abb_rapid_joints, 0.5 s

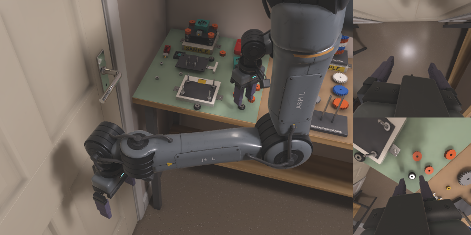R joints -28 18 -36 113 18 -80 50, 190 -127 47, 0 0 -100, -48 -88 0, 38. L joints -10 -6 31 101 -27 -90 -4, 330 380 71, 0 0 -100, 0 -100 0, 94. Torso joints 786. Base. Camera -23 729 852, 33 -61 -72, -88 -47 0
T_ROB_R: MoveAbsJ [-28.0,17.7,-35.8,113.0,18.4,-79.8,49.9], vmax, fine, tool0;
T_ROB_R: g_MoveTo 38.0;
T_ROB_L: MoveAbsJ [-9.6,-5.8,30.6,101.3,-26.8,-90.0,-4.3], vmax, fine, tool0;
T_ROB_L: g_MoveTo 94.0;
Set_torso [786.0];
Set_base [0.0,0.0,0.0];

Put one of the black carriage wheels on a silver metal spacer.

T_ROB_R: MoveAbsJ [-28.1,14.8,-33.5,107.4,16.6,-75.5,48.7], vmax, fine, tool0;
